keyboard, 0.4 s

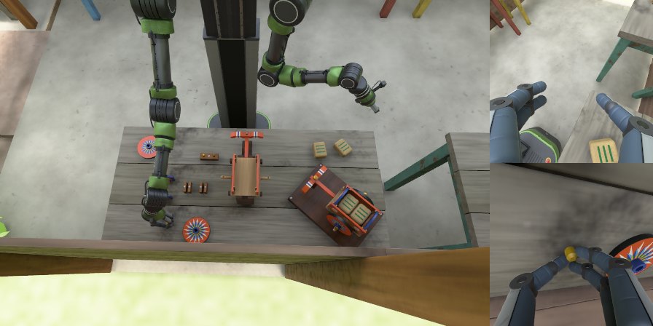R -376 1281 183, 23 94 -26, 96 -18 21, 4, tips 0 -13 144, 12 14 146, -12 3 144. L 539 1068 692, 56 76 34, 38 12 -91, 73, tips 0 46 145, 12 -45 146, -12 -44 146. Base. Camera 1302, -2 94 35, 100 2 0

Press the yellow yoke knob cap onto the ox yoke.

R> d25 r46 w19 q2 x4 thumb 0 2 -1 index 0 -1 -1 middle 0 -2 -1
